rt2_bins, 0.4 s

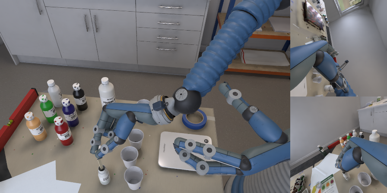R 937 222 210, 47 62 -63, 77 -63 -5, 0, tips 26 64 198, 30 86 200, 11 71 102, -19 68 90. L 645 213 405, 83 -55 10, -55 -77 32, 154, tips 26 17 196, 37 -167 199, 7 -168 200, -22 -169 194. Camera 748 563 808, 9 -70 -71, -99 -13 0

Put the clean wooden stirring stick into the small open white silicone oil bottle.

0 128 127 95 128 128 128 255 128 128 128 128 128 128 128 128 128 128 128 128 128 128 128 128 128 128 0 128 128 128 128 128 128 128 128 128 128 128 128
